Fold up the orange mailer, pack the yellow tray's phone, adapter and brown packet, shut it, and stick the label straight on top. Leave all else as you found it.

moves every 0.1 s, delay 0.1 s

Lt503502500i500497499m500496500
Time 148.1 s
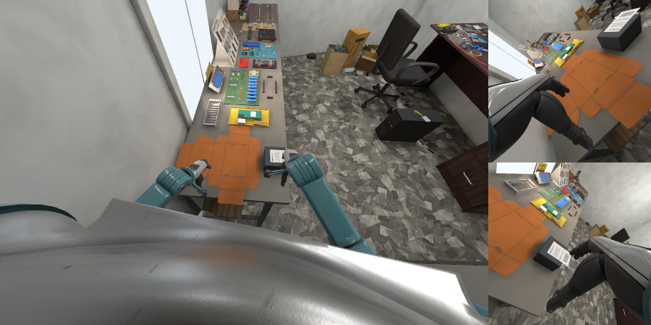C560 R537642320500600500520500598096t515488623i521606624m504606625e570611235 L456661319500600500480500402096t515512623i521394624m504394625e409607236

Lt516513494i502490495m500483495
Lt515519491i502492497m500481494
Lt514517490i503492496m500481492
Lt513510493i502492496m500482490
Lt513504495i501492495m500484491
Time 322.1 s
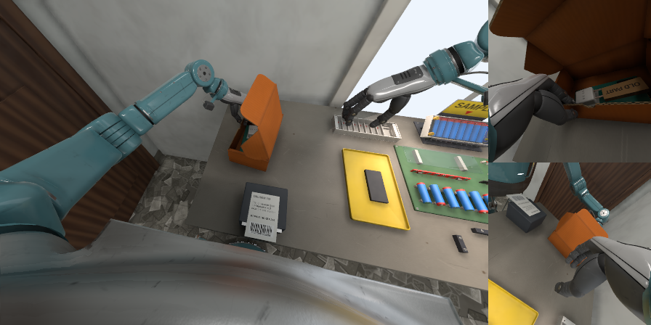C560 R575581324500600500402500519046t515516624i521577626m504577625e621549257 L498617358512599489406507468002t513460623i521450625m504437625e424576304

L498500490496490499500t506487496i499510496
L498500490496489499500t506487495
L498500489496488499500t507484494i499512494m500504498
L498500488496487500500t507482493i498513494m500505498
L499500488496487500500t507481492i498513494
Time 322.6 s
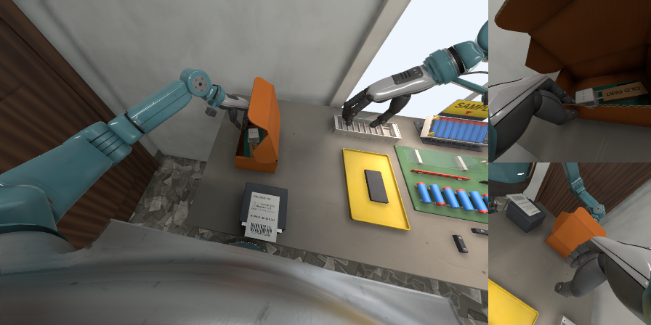C560 R575581324500600500402500519046t515516624i521577626m504577625e621549257 L496617352515598485414506449001t513460624i521450625m504437624e417579300

L499500489496487499500
L500500489496487499500t509487495i502511495m500503499
L500500488496487499500t510488496i503511496m500502500
L500500488496487499500t510486495i502512495m500503499
L500500488497487498500t509483494i499513495m500504499
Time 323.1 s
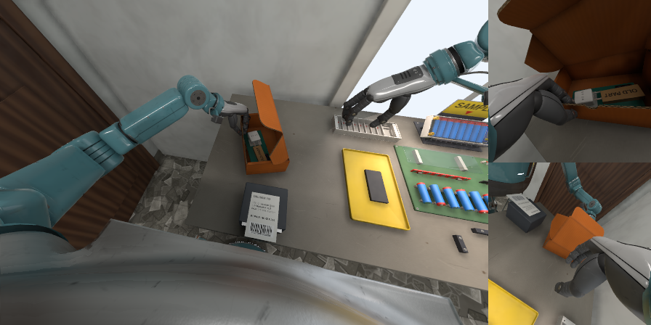C560 R575581324500600500402500519046t515516624i521577626m504577625e621549257 L496617345520596482428502430001t513460623i522450625m504437624e412581295

L501500488497487498500t508485494i497512495
L501500488496488498500t508484493i497512494e494504494
L502500488496488498500t508482492i498515493
L502500487497487498500t509487495i500511495m500502499
L503500487497487498500
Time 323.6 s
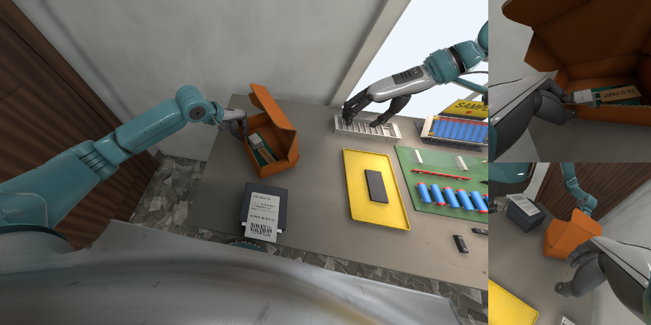C560 R575581323500600500402500519046t515516624i521577626m504577625e621549257 L497617339528594482446500416000t513459623i522450625m504438624e409584291

L503500488497487498500t508488496
L503500488497487497500
L503500487497487497500
L504499487497488497500t508486495
L505499488497488497500t508487496
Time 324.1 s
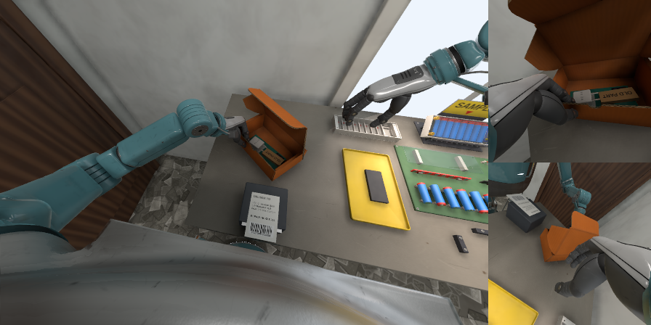C560 R575580324500600500402500519046t515516624i521577626m504577625e621549257 L499617332536592486467498406001t514460624i522450625m504438624e409589286

L505500488497487498500
L505500488498488498500t508485494i498512494m500503499
L505500489499489498500t509483493i498514494m500504499
L506500489499489499500t509482492i497515493
L506500489499488499500
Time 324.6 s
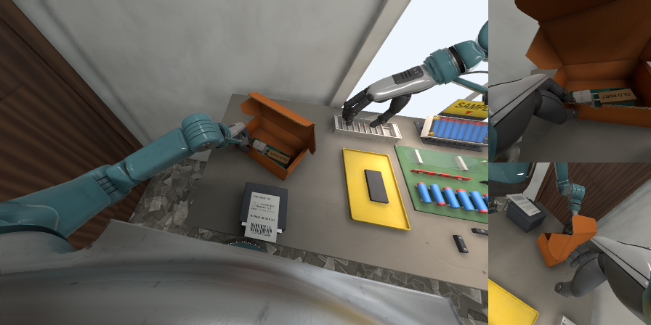C560 R575580324500600500402500519046t515516624i521577626m504577625e621549257 L502617327542590491488496401000t515459624i525450625m504437624e413595282

L508500486499485499500t507484494i493513494
L510500484500483500500t507488495i493511495m500503499
L511500484500483500500
L510499487500485500500t508485494i493513494
L506499492500491500500t508487495i495511495e515504497
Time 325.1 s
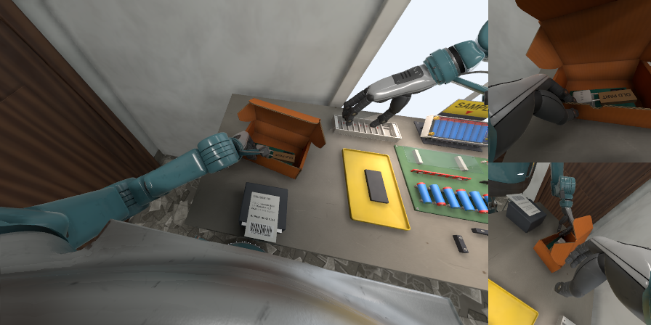C560 R575581324500600500402500519046t515516624i521577626m504577625e621549257 L507617320544590503516495401001t515460624i524451625m504437624e424602277

L503500497
hold
Lt509485494i498513494
Lt510483494m500504499
L499500500500498499500
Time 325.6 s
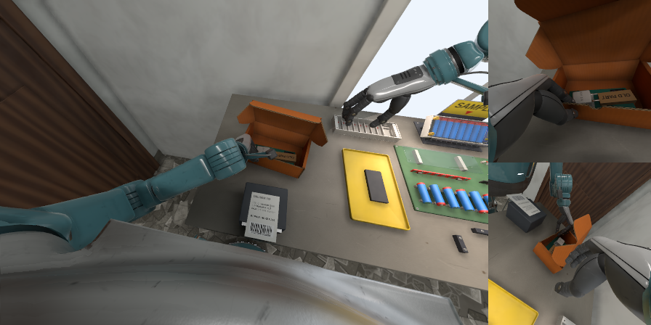C560 R575581324500600500402500519046t515516624i521577626m504577625e621549257 L508617319543590505521495402001t514460623i523451625m504438624e428604276

L499500500499494498500t508487496i496511495m500502499
L500499500499492497500t509485494i495513494m500503498
L500500499499491497500t509483493i496514493m500505498
L499500499499491497500t511481492
L499500499499491497500i501513494
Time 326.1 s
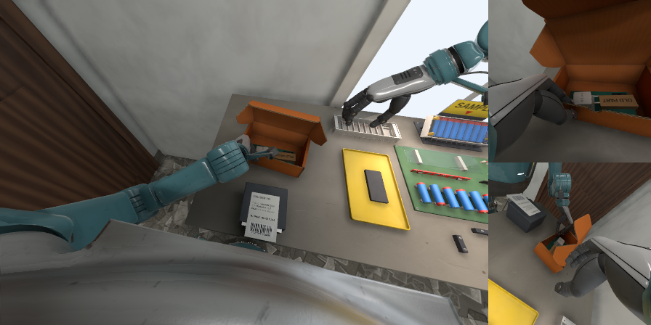C560 R575581324500600500402500519046t515516624i521577626m504577625e621549257 L508617319546588509532493405001t512460624i519450625m504437624e430605274

L500500500499492497500t513481492i499514494
hold
hold
Rt500503500i500497500m500497500 Lt511485494i502512495m500504498
Rt500506500i500494500m500495500 Lt505494498i501504498m500501499
Ri500494500m500495500 Lt500501500i500499500m500499500
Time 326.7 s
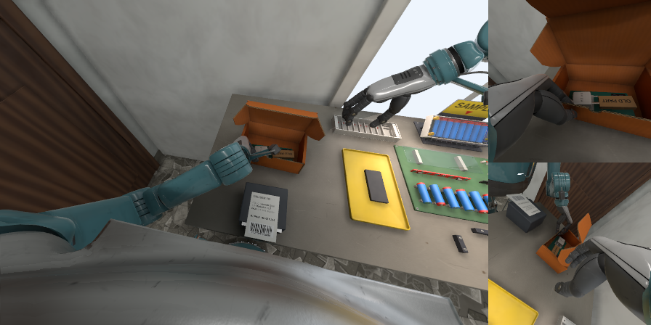C560 R575581324500600500402500519045t515517624i521577626m504577625e621549257 L508617319548587512539491408001t512459623i518449625m504438624e432606272

Rt500501500i500499500m500499500 Li499498500m500499500
Rt500506499i500495499m500498499 Lt501502500i499498500m500498500
Rt500501500i500498500m500498500 Lt501502500i499498500m500497500
Rt500504499i500496499 Lt502507500i499494500m500494500
Rt501512497i500492498m500495499 Lt503514500i500483499m500487500
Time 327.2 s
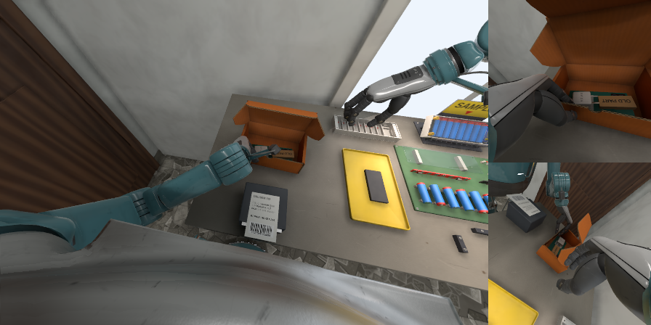C560 R575581324500600500402500519032t515524624i521570625m504572625e621549257 L508617319548587512539491409006t511462623i518446626m504435624e432606272

Rt500499500i500501500m500499500 Lt503514501i502482500m500483501
Rt500496501m500501500 Li503488500m499485501
Li503497500m499489500
Lt501501500
Lm500498500
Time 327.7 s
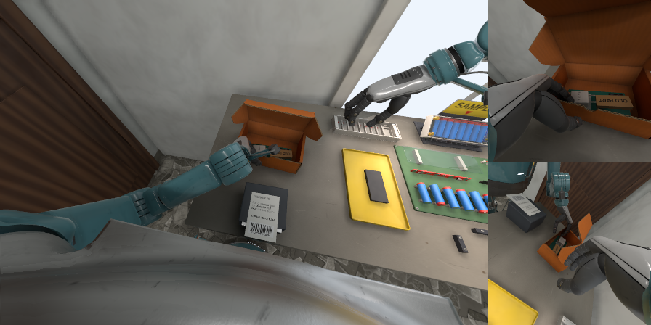C560 R575581324500600500402500519031t515524624i521570625m504570625e621549257 L508617319548587512539491409039t514477624i520429625m504416625e432606272

Lm500501500
Lm500503500
Lm500504500
Lm500504500
Lm500505500
Lm500506500
Lm500506500
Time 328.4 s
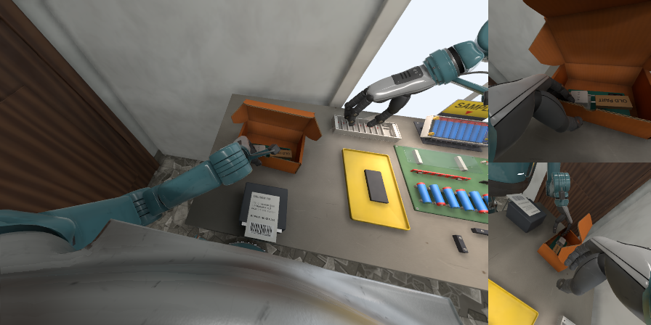C560 R575581324500600500402500519032t515523624i521570625m504571625e621549257 L508617319548587512539491409037t515477624i521430625m504420625e432606272

hold
Lm500503500
Lm500503500
Lm500503500
Lm500503500
hold
L500499500
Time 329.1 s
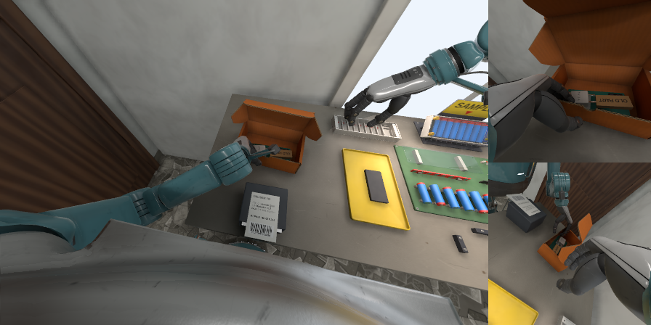C560 R575581324500600500402500519032t515523624i521570625m504571625e621549257 L508617319548587512539491409033t515477624i521430625m504429625e432606272

L499491500
L498481500501501500500
L496474500503508503500e497491516
L493473502506517506500e485486522
L489480504508525508500
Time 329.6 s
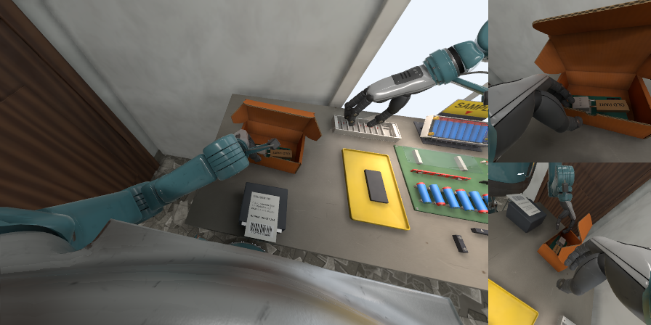C560 R575581324500600500402500519032t515523624i521570625m504571625e621549257 L507609319546588511532495406032t515477624i521430625m504429625e432605275

L488489505509530509500
L488494505510532509500
L489496505510532509500
L488497505510532509500
L488497505511532509500e462471510
